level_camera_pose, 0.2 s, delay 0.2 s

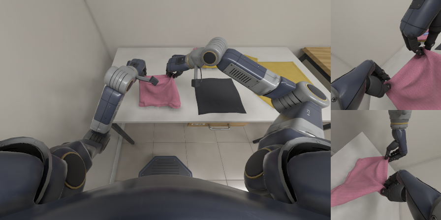R 43 403 434, 0 92 39, -97 -9 22, 0, tips 20 46 124, 20 63 126, 5 55 127, -12 50 122, -28 52 109. L -112 402 434, 0 92 39, -14 38 -91, 0, tips 14 -35 124, 22 -50 126, 2 -49 126, -13 -47 122, -28 -49 109. Base. Head 0 60. Camera 1409, 0 87 50, 100 0 0
R511601359500592539403491522000t500500500i500500500m500500500r500500500l500500500 L472601359500592539486538409000t500500500i500500500m500500500r500500500l500500500 B500500500 E500500

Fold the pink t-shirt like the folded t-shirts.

R511607369500595530403493523000t500533481i499479492m500486493 L472607369500595530486530405000t506465483i496521489m504512493 E500499
